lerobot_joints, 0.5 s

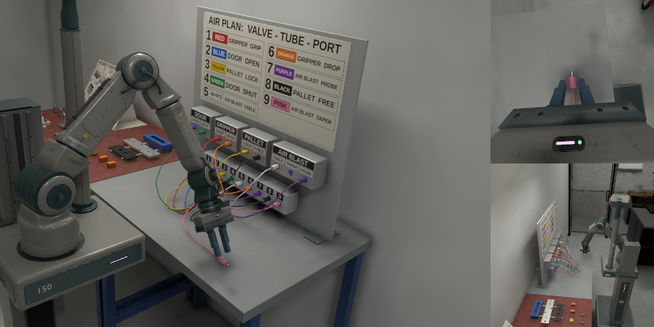R joints -98 42 -28 121 -38 18 115, 278 410 894, 50 -1 -87, -1 -100 0, 26. Torso joints 573. Base. Camera 1134 -387 1686, -65 65 -40, 68 73 8
{"j1.pos": -98.4, "j2.pos": 41.5, "j3.pos": -27.6, "j4.pos": 120.9, "j5.pos": -38.4, "j6.pos": 18.5, "j7.pos": 115.2, "grip.pos": 23, "t1.pos": 573.3, "forward.pos": 0.0, "left.pos": 0.0, "turn_left.pos": 0.0}

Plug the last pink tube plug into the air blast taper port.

{"j1.pos": -99.1, "j2.pos": 45.9, "j3.pos": -28.2, "j4.pos": 119.9, "j5.pos": -37.8, "j6.pos": 15.8, "j7.pos": 117.2, "grip.pos": 23, "t1.pos": 573.3, "forward.pos": 0.1, "left.pos": 0.0, "turn_left.pos": 0.0}
